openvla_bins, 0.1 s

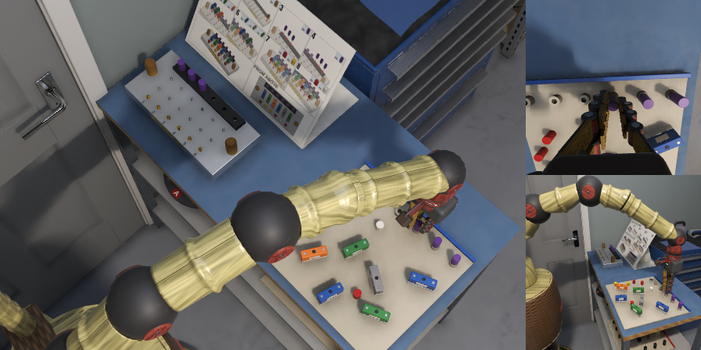R 342 104 1695, 3 39 92, 68 67 -31, 15. Camera 1658, -3 -40 -92

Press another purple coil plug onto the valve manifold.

128 128 128 128 128 128 0
